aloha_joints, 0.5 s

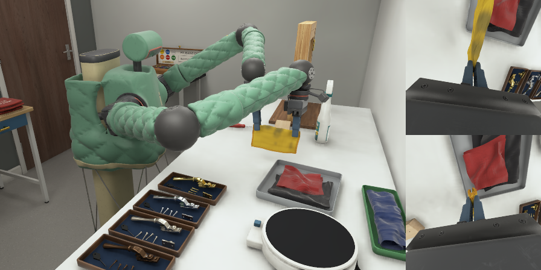R joints 111 49 -94 102 -81 105 -113, 765 -290 154, 3 -15 -99, -27 -95 14, 5. L joints 124 8 -102 101 112 -67 73, 632 -254 152, 16 -19 -97, -28 -95 14, 5. Torso joints 456. Base. Camera 651 -1322 558, -19 90 -39, 98 21 0
[2.156, 0.136, -1.772, 1.758, 1.963, -1.177, 1.279, 0.04, 1.940, 0.860, -1.642, 1.778, -1.416, 1.826, -1.966, 0.04, 0.456, 0.000, 0.000, 0.000]

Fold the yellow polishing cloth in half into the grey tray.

[2.095, 0.021, -1.754, 1.579, 1.975, -1.131, 1.214, 0.00, 2.000, 0.888, -1.765, 1.677, -1.473, 1.843, -2.112, 0.00, 0.456, 0.000, 0.000, 0.000]
